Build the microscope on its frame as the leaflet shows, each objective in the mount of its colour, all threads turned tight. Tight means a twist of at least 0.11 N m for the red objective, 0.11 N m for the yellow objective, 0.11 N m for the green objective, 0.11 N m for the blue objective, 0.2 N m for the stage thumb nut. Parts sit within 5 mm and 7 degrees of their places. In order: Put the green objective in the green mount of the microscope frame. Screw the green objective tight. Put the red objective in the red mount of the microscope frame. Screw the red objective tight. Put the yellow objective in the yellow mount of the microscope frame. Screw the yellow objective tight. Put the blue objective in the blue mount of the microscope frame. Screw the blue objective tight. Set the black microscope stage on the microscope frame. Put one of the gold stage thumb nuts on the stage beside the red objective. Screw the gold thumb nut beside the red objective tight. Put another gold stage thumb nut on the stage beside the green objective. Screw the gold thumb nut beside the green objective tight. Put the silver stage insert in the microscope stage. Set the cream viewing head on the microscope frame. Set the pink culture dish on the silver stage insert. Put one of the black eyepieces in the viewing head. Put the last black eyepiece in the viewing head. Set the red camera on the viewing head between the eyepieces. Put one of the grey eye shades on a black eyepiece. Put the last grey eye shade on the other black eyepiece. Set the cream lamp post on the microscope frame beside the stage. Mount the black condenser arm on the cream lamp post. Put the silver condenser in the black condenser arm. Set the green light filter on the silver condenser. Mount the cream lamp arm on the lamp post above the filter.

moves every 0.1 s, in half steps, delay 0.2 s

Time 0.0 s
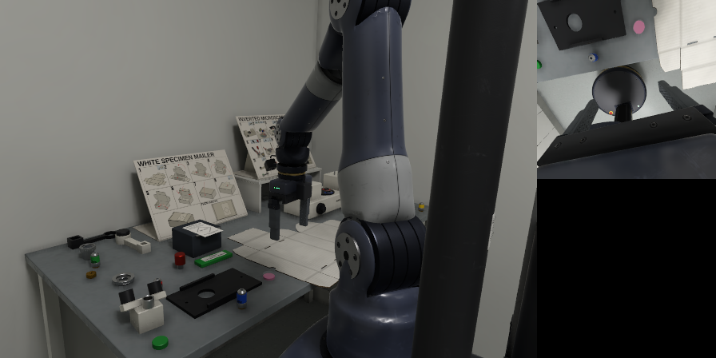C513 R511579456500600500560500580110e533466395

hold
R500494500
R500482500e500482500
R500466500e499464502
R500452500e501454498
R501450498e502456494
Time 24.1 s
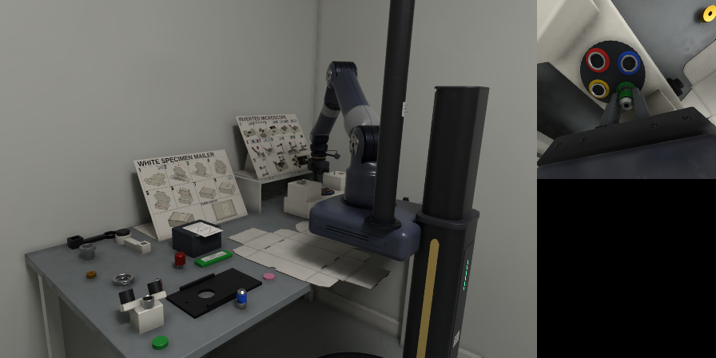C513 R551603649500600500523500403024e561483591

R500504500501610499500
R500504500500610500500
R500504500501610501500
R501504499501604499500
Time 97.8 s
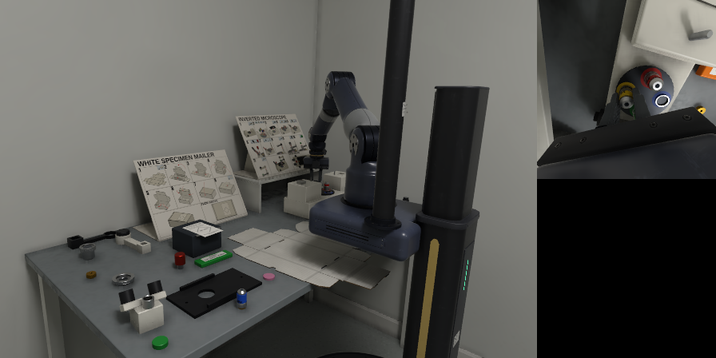C513 R551602662500600500593500464024e561491596

R500504497500604500500
R500504497500604500500
R500504497500604500500
R500504497501604501500
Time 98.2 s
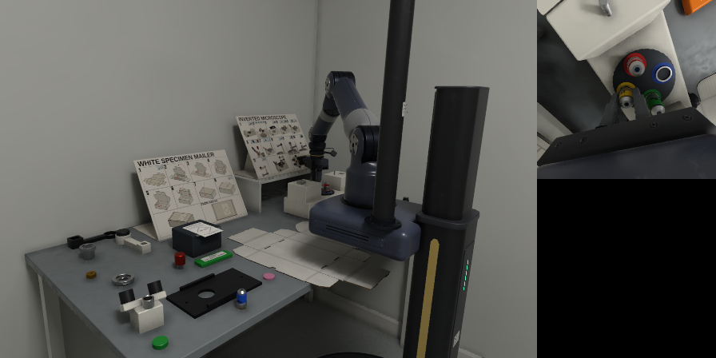C513 R551602662500600500541500409024e561491596

R500504497501604501500
R500504497500604500500
R500504497500604500504
R500504497500604500500
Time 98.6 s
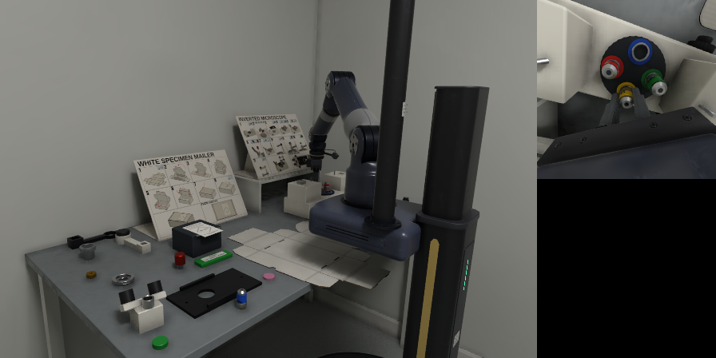C513 R551602662500600500467500406024e562491596

R499504499500606500500
R499504499500598500500
R499504499500560500500
R499504499500524500500
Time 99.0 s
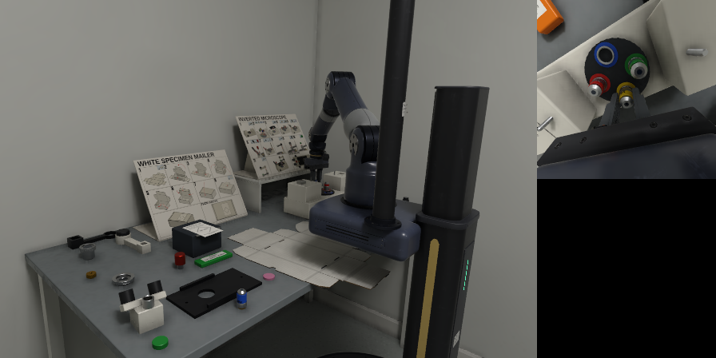C513 R551602662500600500412500453024e561491596

hold
hold
R500504497500500500510
R500504497500500500508
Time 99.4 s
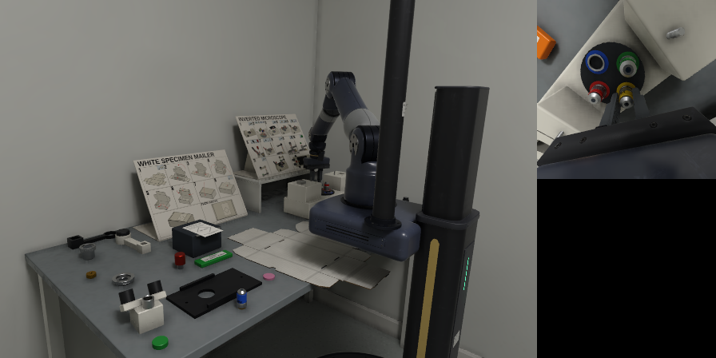C513 R551602662500600500407500463024e562491596

hold
hold
R500498500501492501500
R500498500501454501500
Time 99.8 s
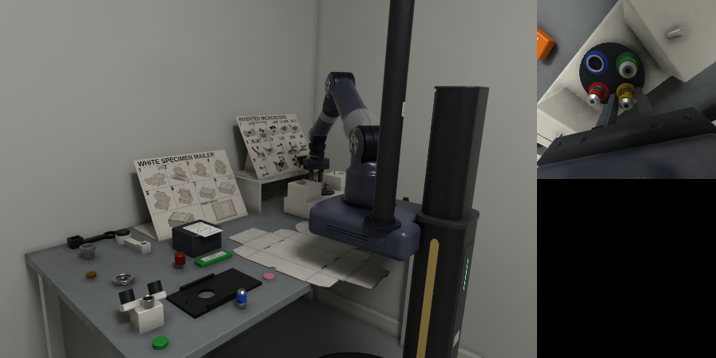C513 R551603662500600499407500463032e561491596

R501498499500414500500
R501498499500394500500
R501498499500392500500
R501498499500390500500
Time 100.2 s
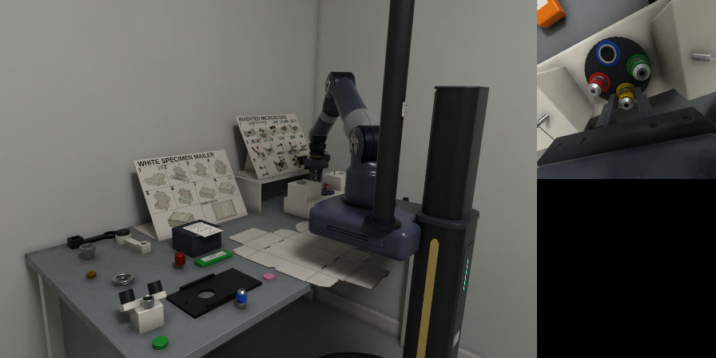C513 R551603662500600500439500421032e562491596

R499498499500390500500
R499498499500388500500
R501498499500388500500
R501498499500392500500
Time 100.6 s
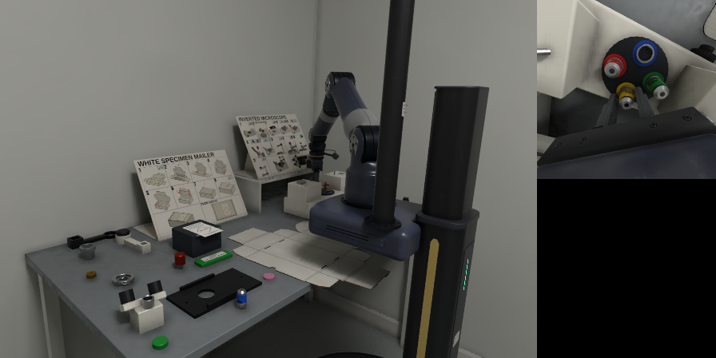C513 R551603662500600500518500402032e561491596

R501498499500392500500
R500498497500390500500
R500498497500388500500
R499498499500390500500
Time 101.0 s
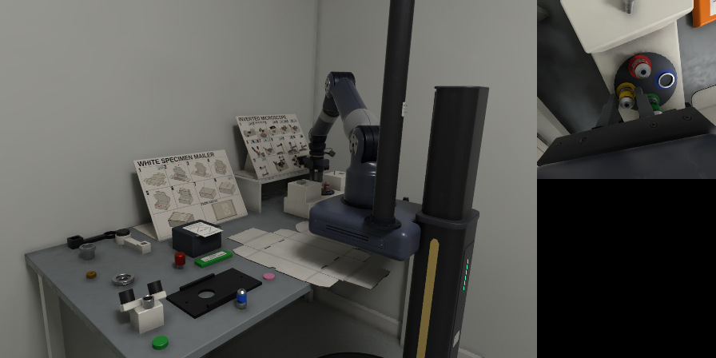C513 R551603662500600500584500446032e561491596

R500498500500392500500
R501498499500392500500
R501498499500390500500
R500498497500390500500
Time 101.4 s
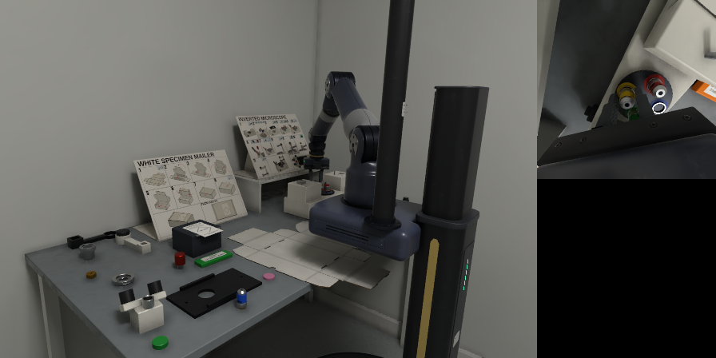C513 R551603662500600500597500525032e562491596

R500498497499388499500
R500498497499390499500
R500498500500392500500
R501498499500390500500
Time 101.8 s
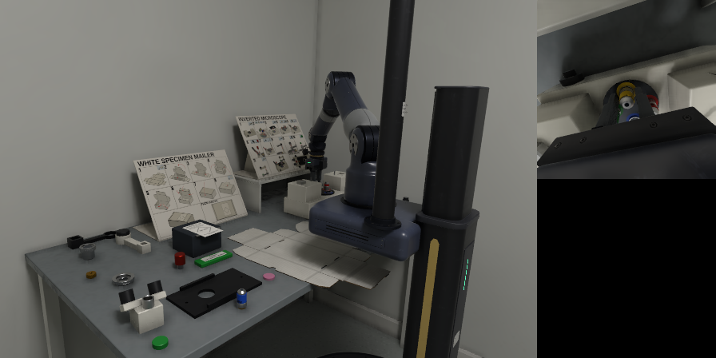C513 R551603662500600500548500588032e561491596

R501498499500388500500
R500498497500392500500
R500498497500398500500
R501498499500434500500
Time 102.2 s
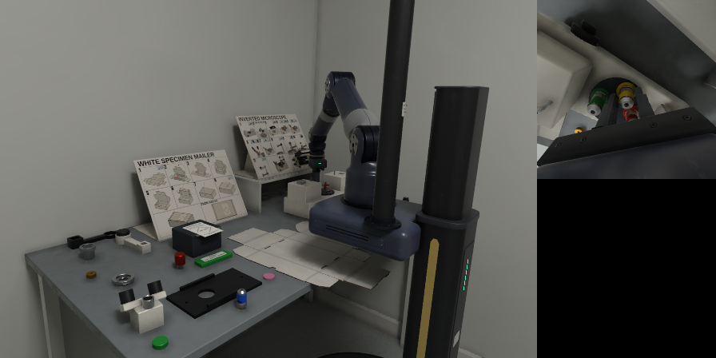C513 R551603662500600500469500595032e561491596

hold
hold
R500498497500500500495
hold
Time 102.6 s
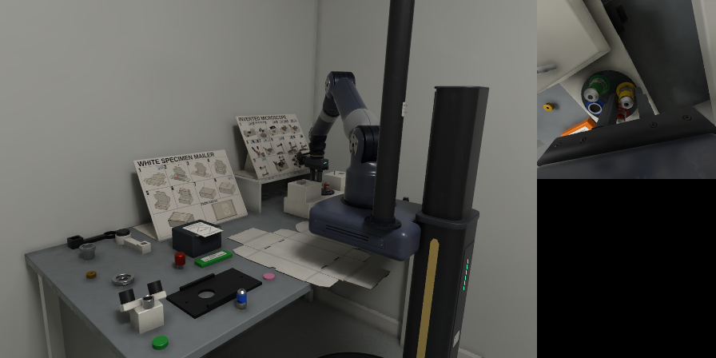C513 R551603662500600500443500582032e562491596

R499498499500500500495
hold
R501498499501500501495
hold
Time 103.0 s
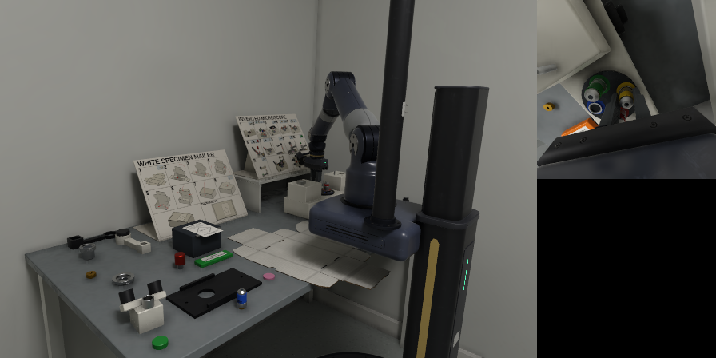C513 R551603662500600500442500582024e561491596

R501498499500500500495
hold
R500498500500500500504
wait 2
R501498499500546500500
R501498499500592500500
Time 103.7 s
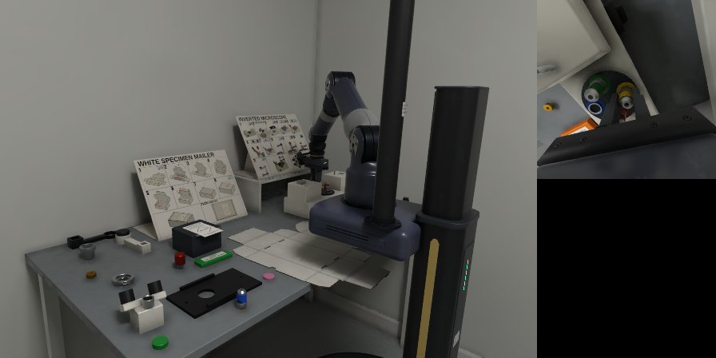C513 R551603662500600500442500582024e562491596

R501498499500608500500
R501498499501608499500
R501498499501608499500
R500498497500610500500
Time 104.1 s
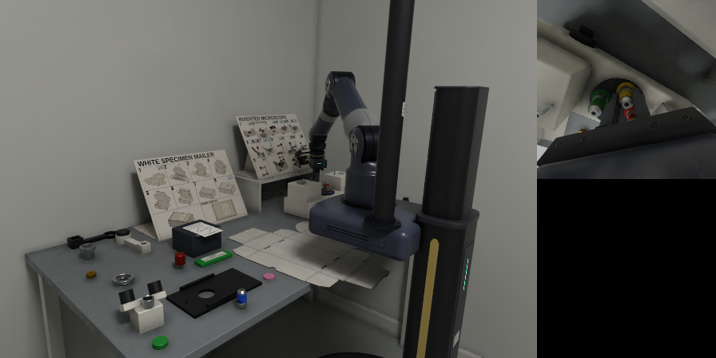C513 R551603662500600500513500599024e561491596

R500498497500612500500
R500498497500610500500
R500498497500610500500
R500498497501610499500
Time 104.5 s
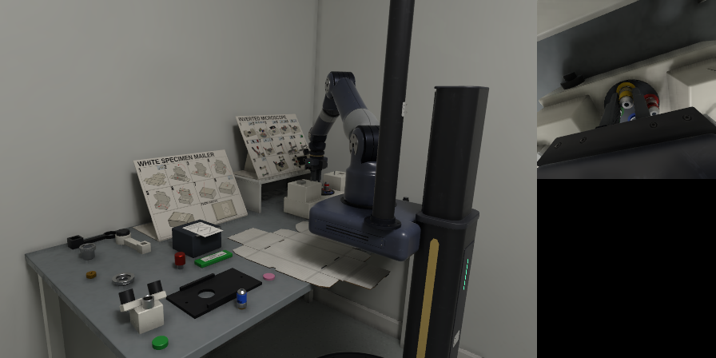C513 R551603662500600500582500558024e561491596

R500498497501610499500
R500498497500610500500
R500498497500610500500
R500498497500610500500
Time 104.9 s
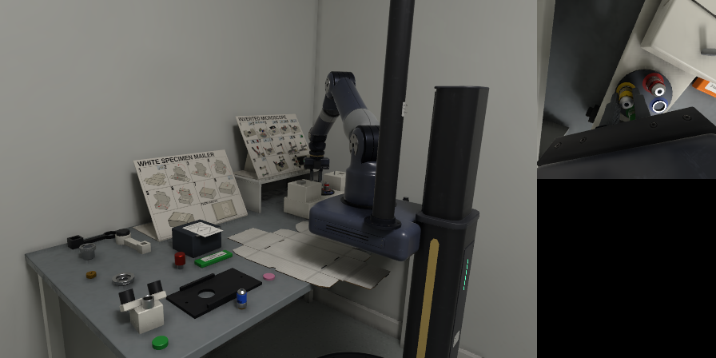C513 R551603662500600500598500480024e561491596

R500498497500610500500
R500498497500610500500
R500498497501610499500
R499498499501608499500
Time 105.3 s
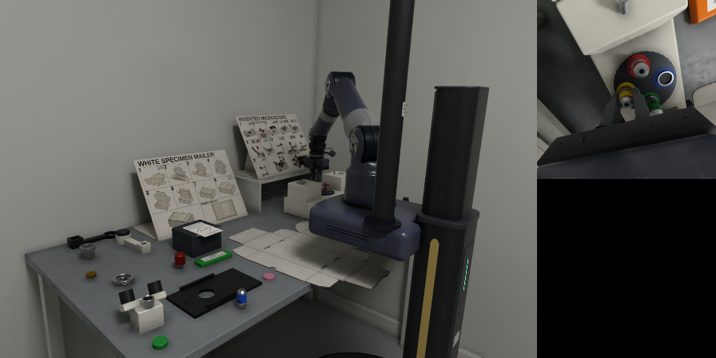C513 R551603662500600499551500414024e562491596

R499498499500610500500
R499498499501610501500
R499498499501612501500
R499498499501610501500
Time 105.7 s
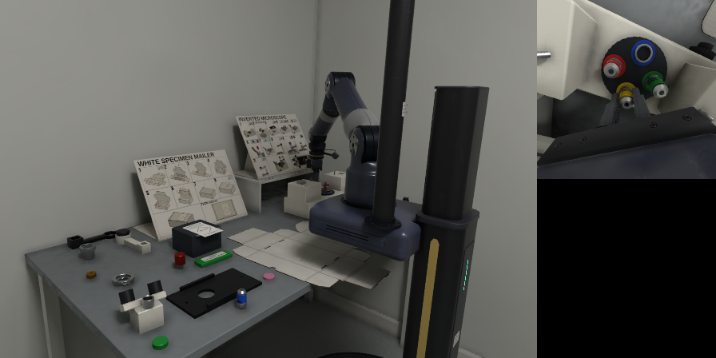C513 R551603662500600500472500404024e561491596

R499498499501610499500
R499498499501604499500
R499498499501564501500
R499498499501522501500
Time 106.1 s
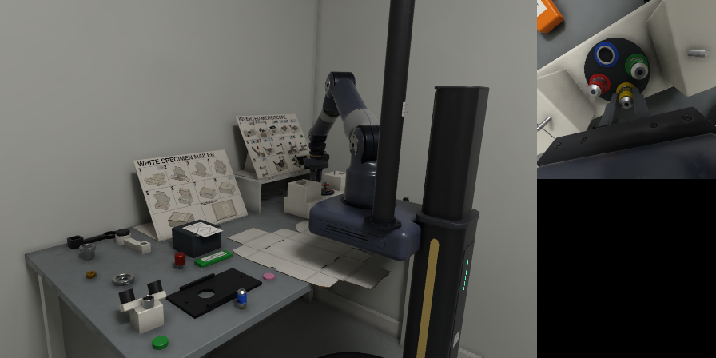C513 R551603662500600499411500454024e561491596

hold
R499498499500500500500
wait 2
R499498499500500500510
R499498499500500500508
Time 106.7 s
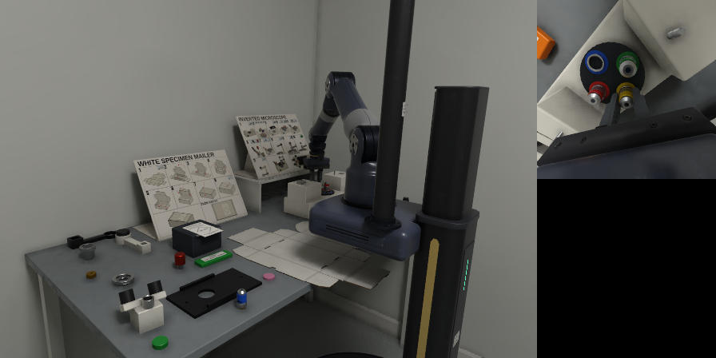C513 R551603662500600500407500463024e562491596

hold
hold
R501500499500492500500
R501498499500454500500
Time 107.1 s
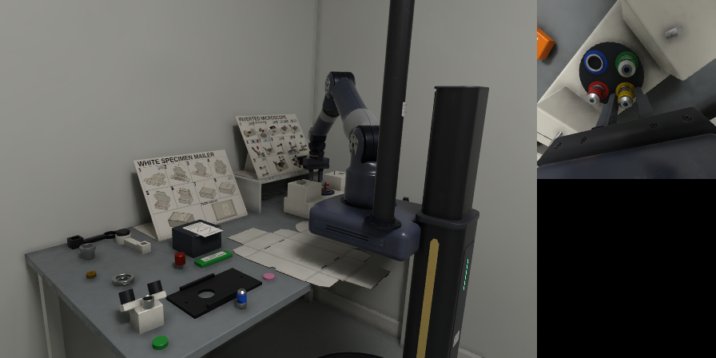C513 R550603662500600499407500463032e561491596

R501498499500412500500
R501498499500392500500
R501500499500390500500
R500498497500388500500
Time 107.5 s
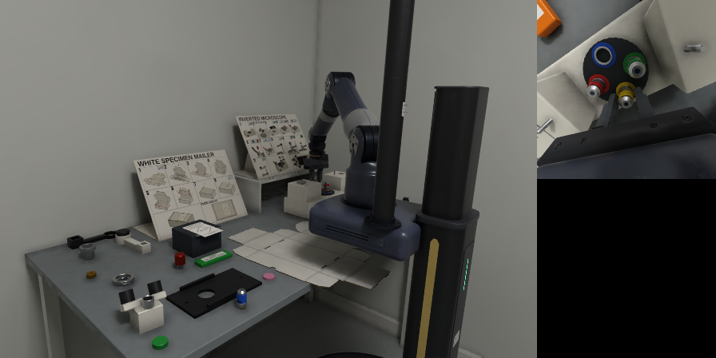C513 R551603662500600500432500427032e561491596

R500498497500388500500
R501498499500390500500
R501498499499390501500
R501498499499388501500
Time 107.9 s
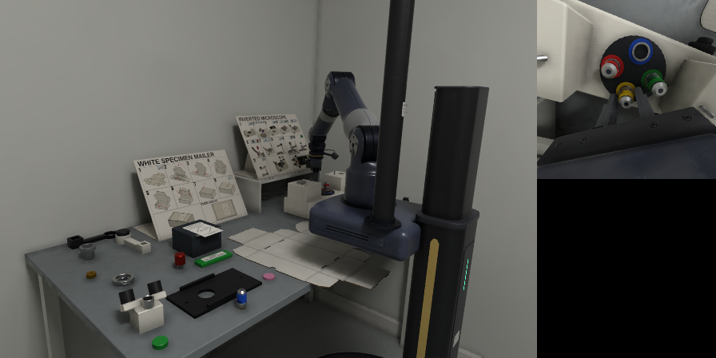C513 R551603662500600500508500400032e561491596

R501498499500388500500
R500498497500388500500
R499498499500388500500
R500498500500388500500
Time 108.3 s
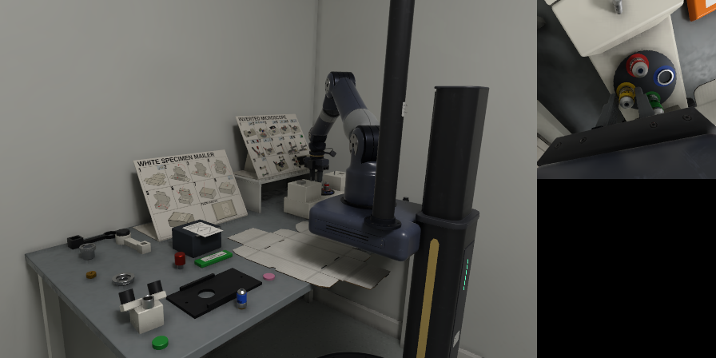C513 R551603662500600500579500438032e561491596

R501498499500388500500
R501500499500388500500
R500500497500388500500
R500498497500388500500
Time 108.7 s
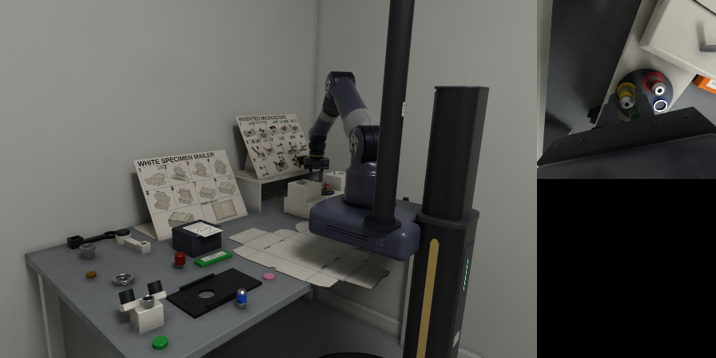C513 R551603662500600500598500517032e561491596

R501498499500388500500
R501498499500390500500
R499498499500388500500
R499498499500388500500
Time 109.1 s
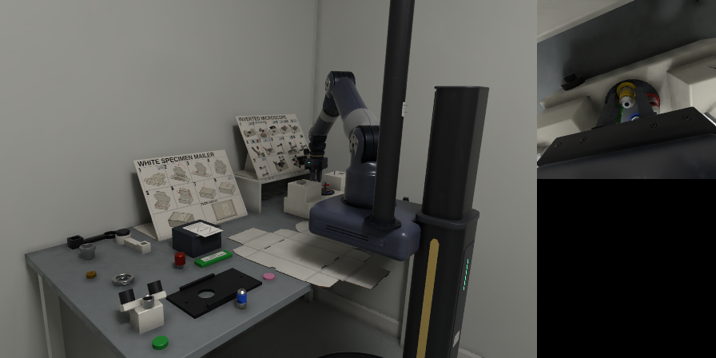C513 R551603662500600500553500585032e562491596

R501498499500390500500
R501498499500390500500
R501498499500388500500
R500500497500388500500
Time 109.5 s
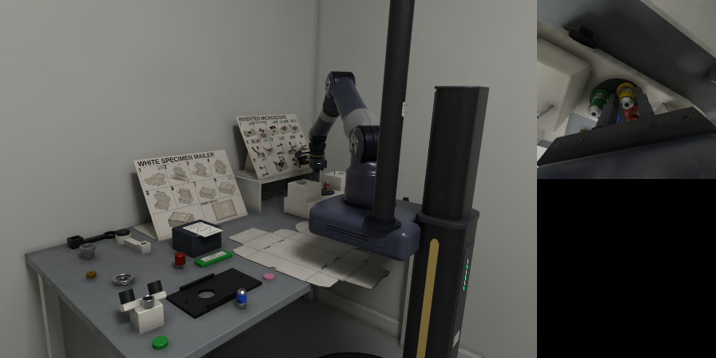C513 R551603662500600500474500596032e562491596

R500498497500390500500
R499498499500390500500
R500498500500396500500
R501500499500434500500
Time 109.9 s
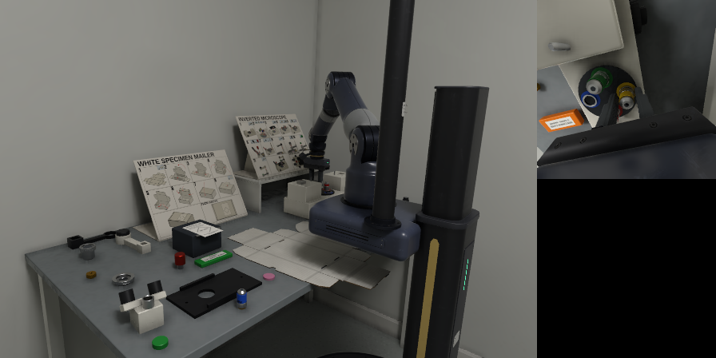C513 R551603662500600500411500545032e562491596

R501498499500476500500
hold
R500498497500500500495
hold
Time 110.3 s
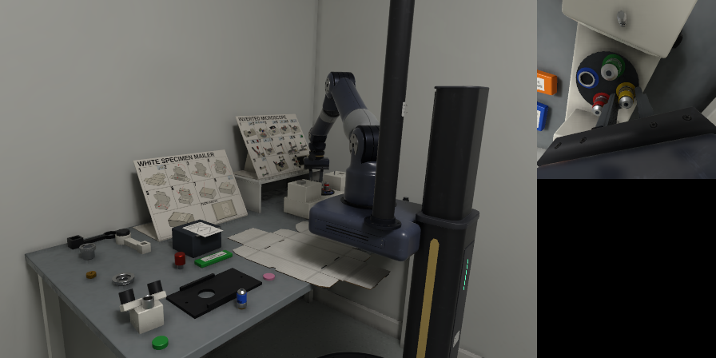C513 R551603662500600499400500507032e562491596

R500498497500500500495
R501498499501500501495
hold
R500498500501500499495
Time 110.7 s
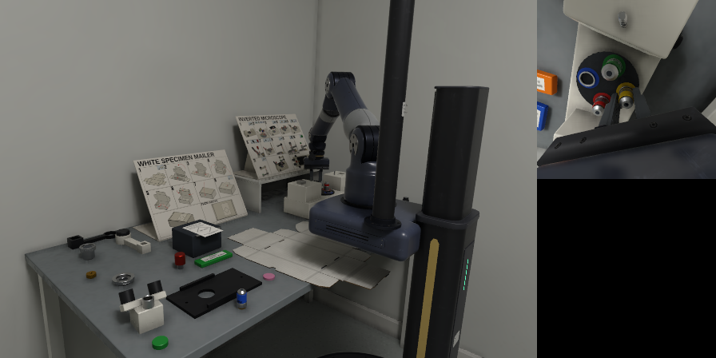C513 R551603662500600499400500507025e562491596

R500498500500500500495
R499498499500500500504
hold
hold
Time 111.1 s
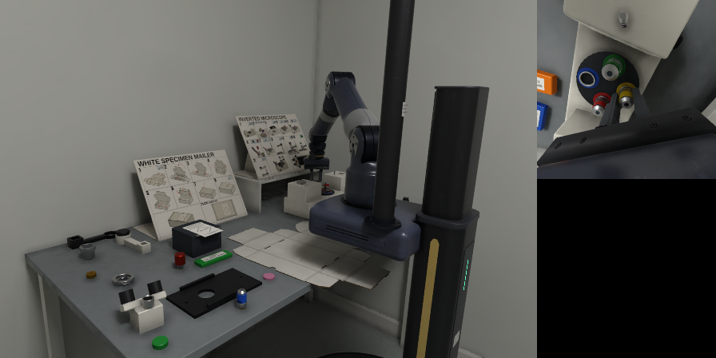C513 R551603662500600500400500507024e561491596

R500498500500546500500
R500498500500594500500
R500498500503612500500
R500498500501610499500
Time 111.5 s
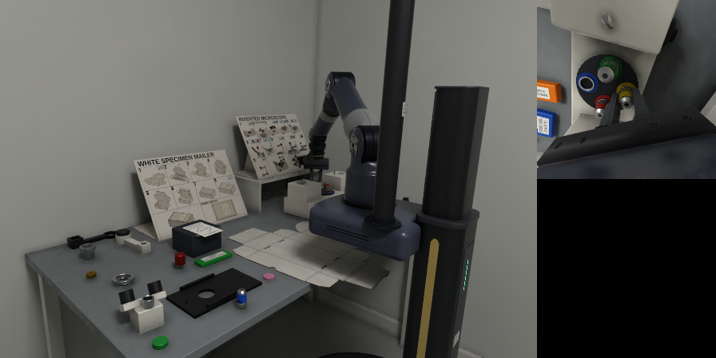C513 R551603662500600499408500540024e562491596

R500498500500612500500
R501498499501610501500
R501498499501610501500
R501498499500612500500
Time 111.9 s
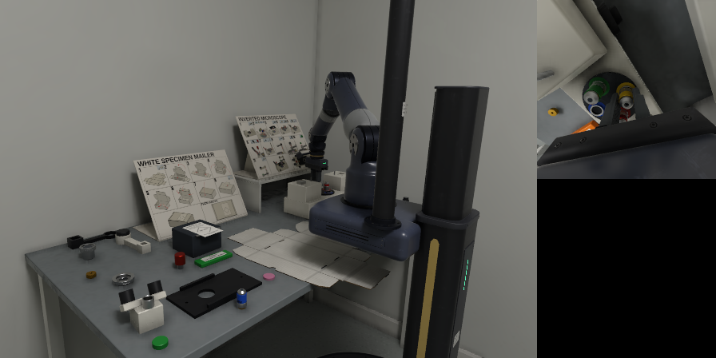C513 R551603662500600500467500594024e561491596

R500498497501612499500
R500498497501610499500
R500498497500610500500
R500498497501612501500
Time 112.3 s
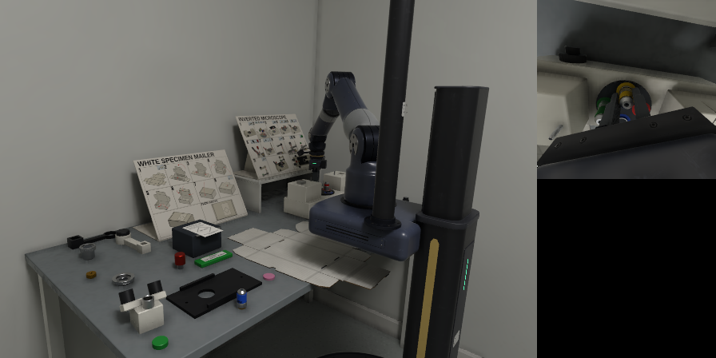C513 R551603662500600500548500588024e561491596

R501498499501610501500
R500498497500612500500
R500498497500612500500
R500498497500612500500
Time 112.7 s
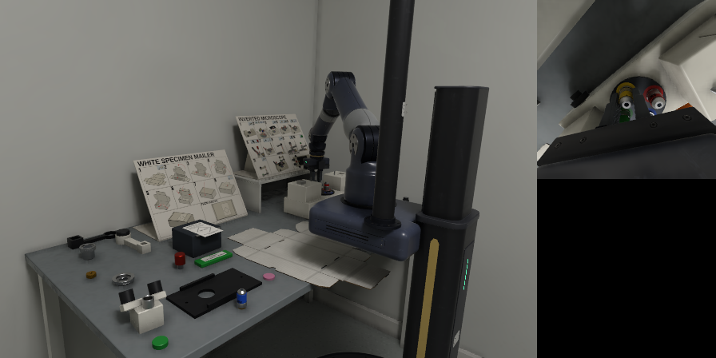C513 R551603662500600500597500524024e561491596

R500498497500612500500
R500498497500612500500
R500498497500612500500
R500498497500610500500
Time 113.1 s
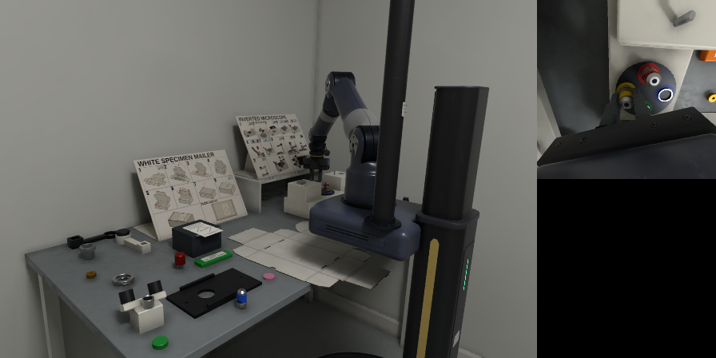C513 R551603662500600500583500444024e562491596

R500498497500610500500
R500498497500612500500
R499498499501612499500
R499498499501612499500
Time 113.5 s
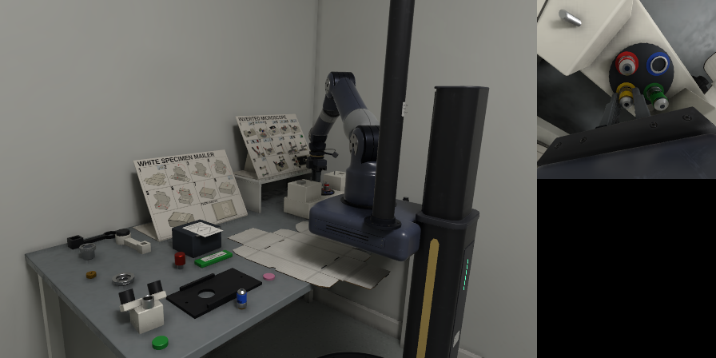C513 R551603662500600500515500401024e562491596

R499498499500612500500
R499498499501610501500
R499498499503610500500
R499498499500604500500
